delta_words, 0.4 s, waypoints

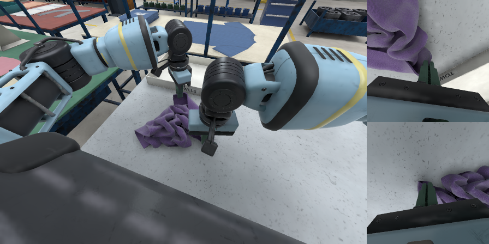R 70 342 177, 1 100 1, -100 1 2, 2. L -17 347 397, 0 100 0, -38 0 92, 3. Base. Head 20 54. Camera 410, 0 81 59, 100 0 0

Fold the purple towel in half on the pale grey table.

R right 20 up 33 near 1 tipaway 1 ccw 12 tipright 1 close 2 L left 2 up 33 near 1 tipaway 2 cw 6 close 3 B500500500
